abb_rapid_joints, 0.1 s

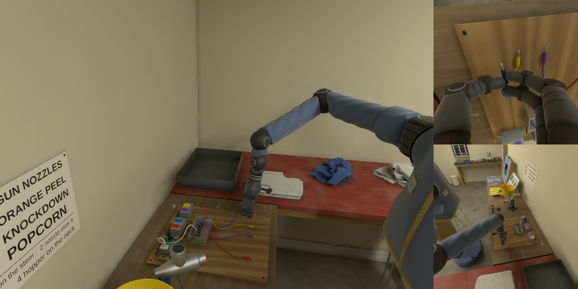R joints 94 64 -112 117 -64 -8 57, 653 -382 46, 12 11 -99, 11 99 12, 0, tips 0 -12 159, 15 9 160, -15 6 159. Torso joints 794. Base. Camera 512 789 842, 23 -91 -36, -97 -25 1
MoveAbsJ [94.0,64.2,-111.8,116.9,-63.9,-8.2,56.8], vmax, fine, tool0;
g_MoveTo 0.0;
Set_thumb [0.0,-12.4,158.9];
Set_index [15.2,9.1,160.4];
Set_middle [-15.2,6.2,159.5];
Set_torso [793.6];
Set_base [0.0,0.0,0.0];

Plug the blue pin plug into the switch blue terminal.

MoveAbsJ [97.0,64.9,-111.8,117.5,-61.2,-6.7,49.6], vmax, fine, tool0;
Set_thumb [0.0,-7.6,156.3];
Set_index [15.2,3.6,157.8];
Set_middle [-15.2,3.9,158.2];
Set_torso [787.0];
